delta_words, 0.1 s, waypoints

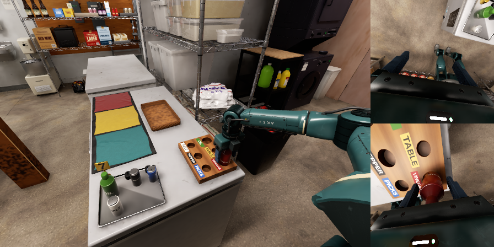R 171 505 466, 0 100 1, 91 -1 41, 70. L -408 222 64, 0 100 1, 91 -1 41, 110. Base. Head -24 36. Camera 1407, 0 58 81, 100 0 0

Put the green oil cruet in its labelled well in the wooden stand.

R up 21 tipaway 0 L right 0 tipaway 0 B500500500
